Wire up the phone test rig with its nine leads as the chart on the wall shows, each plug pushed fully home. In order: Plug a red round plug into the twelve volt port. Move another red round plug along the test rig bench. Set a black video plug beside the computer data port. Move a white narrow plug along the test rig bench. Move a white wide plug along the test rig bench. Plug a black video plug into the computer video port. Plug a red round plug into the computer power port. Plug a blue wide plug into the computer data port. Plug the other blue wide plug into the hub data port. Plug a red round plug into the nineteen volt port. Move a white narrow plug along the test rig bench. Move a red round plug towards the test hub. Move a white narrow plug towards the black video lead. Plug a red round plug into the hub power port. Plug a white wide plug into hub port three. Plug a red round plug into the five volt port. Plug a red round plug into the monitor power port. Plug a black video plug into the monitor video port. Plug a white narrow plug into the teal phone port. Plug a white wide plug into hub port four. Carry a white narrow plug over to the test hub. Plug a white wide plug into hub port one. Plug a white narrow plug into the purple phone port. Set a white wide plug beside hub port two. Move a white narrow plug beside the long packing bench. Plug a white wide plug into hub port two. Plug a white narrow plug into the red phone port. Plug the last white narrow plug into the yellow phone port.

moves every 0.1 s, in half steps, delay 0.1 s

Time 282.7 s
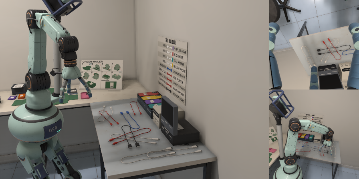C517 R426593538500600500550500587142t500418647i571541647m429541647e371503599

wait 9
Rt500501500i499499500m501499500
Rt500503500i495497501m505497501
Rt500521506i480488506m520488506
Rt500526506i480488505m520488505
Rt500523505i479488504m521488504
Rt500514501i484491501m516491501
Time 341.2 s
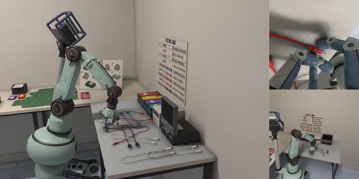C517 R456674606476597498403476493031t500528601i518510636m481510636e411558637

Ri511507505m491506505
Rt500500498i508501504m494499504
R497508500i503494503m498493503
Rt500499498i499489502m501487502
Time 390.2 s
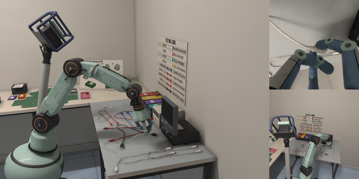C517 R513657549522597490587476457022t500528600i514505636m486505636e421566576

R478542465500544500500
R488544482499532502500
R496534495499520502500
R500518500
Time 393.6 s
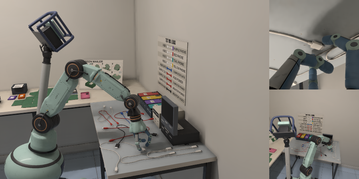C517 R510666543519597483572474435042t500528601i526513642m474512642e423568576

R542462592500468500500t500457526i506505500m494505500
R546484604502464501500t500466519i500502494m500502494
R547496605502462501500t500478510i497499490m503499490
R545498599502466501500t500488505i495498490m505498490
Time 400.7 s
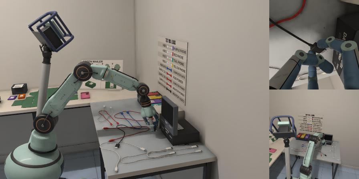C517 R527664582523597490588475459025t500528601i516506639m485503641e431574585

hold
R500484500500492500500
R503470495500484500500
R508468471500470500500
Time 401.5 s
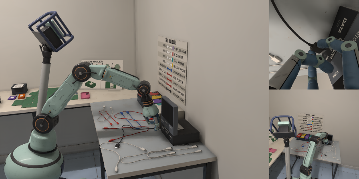C517 R531658569524597500597476498025t500528601i516506639m485503641e433575578

R522512432500454500500
R517508446500466500500
R511506464498480499500
R504504481
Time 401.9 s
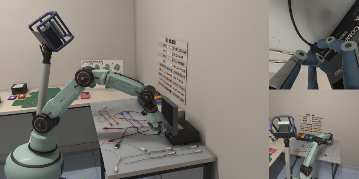C517 R534660557524597506594476523025t500528601i516507639m485503641e437580572

hold
R500500500500500500500
hold
hold
R499502509498498499500
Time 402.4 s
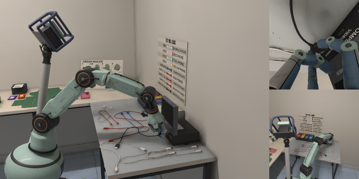C517 R535660556524597506594476524025t500528601i516507639m485503641e438580572

R498506520496494499500
R496512536491490499500
R496518546488486496500
R498520548486484495500
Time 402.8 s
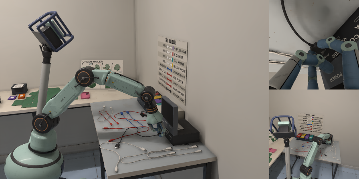C517 R534663563525597502592476532025t500528601i516507639m485503641e436578575

R501524543488484496500
R505522528491488496500
R506518512495494497500
R505510503
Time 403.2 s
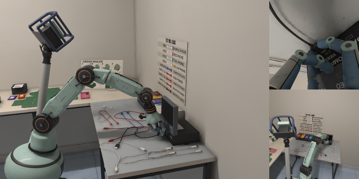C517 R535667569528596497588476541025t500528601i516507639m485503641e436578579

R503504500500498500500
hold
R500500500
hold
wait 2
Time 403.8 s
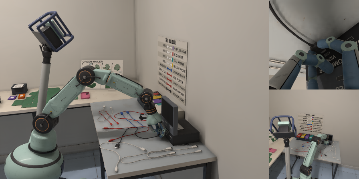C517 R535668569528596498587476542025t500528601i516507639m485503641e437579579

R502500501
hold
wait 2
R506500499498502499500t500500501m508498497
R511498498498502496500m508497498
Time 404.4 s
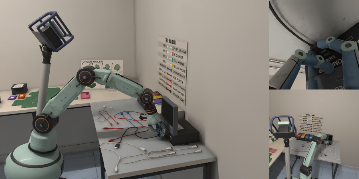C517 R536668569528596497588476542025t500528602i516507639m485502641e437579579

R513498499
R512500501t500500498i492498497m508498498
R510500503i492497498
R510500503500500497500i493496498m507499499
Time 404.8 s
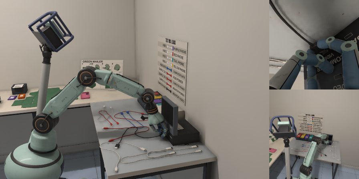C517 R539668569529596497587475541024t500528601i516507639m485500642e439581579

R506500502501500491500
R504500501504500484500
R503498500506500477500
R502500501506500477500
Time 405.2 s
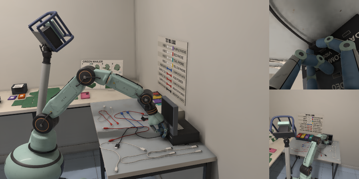C517 R540668570540592499584464541024t500528600i516503640m485497643e436578579

R502500501503500485500
hold
hold
R492500497498498499500
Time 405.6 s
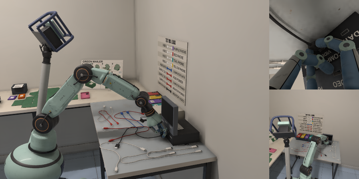C517 R540668570546589500582458540024t500528600i516503639m485497642e434576579

R481500496498494499500
R478496499496488499500
R484492501494484498500
R490496503496488499500
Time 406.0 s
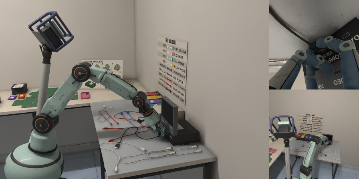C517 R537667570547588501577458548024t500528600i516504640m485498643e430573579

hold
R500500500
hold
R500500500499500502500
R507500500494498508500
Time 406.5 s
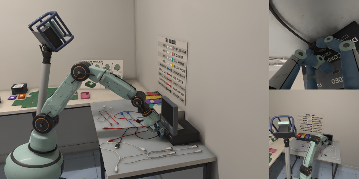C517 R536667570547589502577459550024t500528600i516504640m485498643e430573579

R513500499491498516500
R514502500492500511500
R512500501497500505500
R509498504
